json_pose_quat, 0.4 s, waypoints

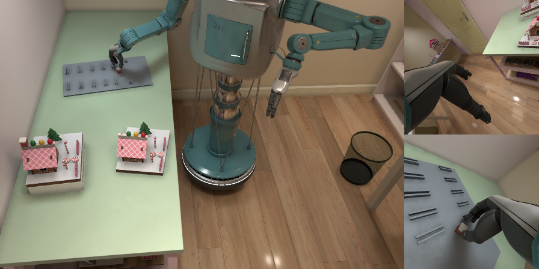R 198 -536 63, 0 0 -100, -36 -93 0, 32, tips 15 24 124, 23 70 125, 7 71 126. L 412 294 313, 0 0 -100, -100 0 0, 96, tips 15 12 123, 21 -106 124, 4 -106 125. Base. Camera 1407 399 1162, -64 -24 -73, -40 91 6
{"right": {"position": [0.198, -0.536, 0.063], "rotation": [0.001, 0.983, -0.185, 0.001], "gripper": 0.032, "thumb": [0.015, 0.024, 0.124], "index": [0.023, 0.070, 0.125], "middle": [0.007, 0.071, 0.126]}, "left": {"position": [0.412, 0.294, 0.313], "rotation": [0.000, 0.707, -0.707, 0.001], "gripper": 0.096, "thumb": [0.015, 0.012, 0.123], "index": [0.021, -0.106, 0.124], "middle": [0.004, -0.106, 0.125]}, "base": [0.000, 0.000, 0.000]}

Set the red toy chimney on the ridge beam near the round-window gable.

{"right": {"position": [0.200, -0.533, 0.032], "rotation": [0.001, 0.983, -0.184, 0.001], "thumb": [0.015, 0.023, 0.124], "index": [0.023, 0.071, 0.125]}}
